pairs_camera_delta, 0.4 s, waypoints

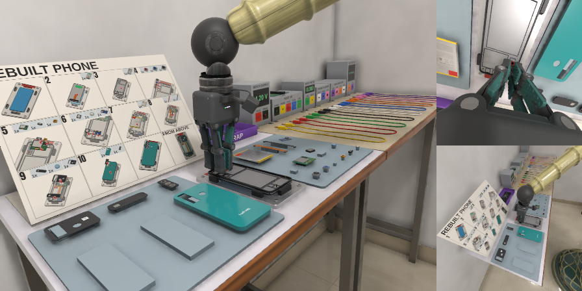R 0 33 626, 3 94 34, -70 26 -67, 8. Camera 1140, -7 -95 -29

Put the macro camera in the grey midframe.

position x=+1 y=+4 z=+1 grip=-2
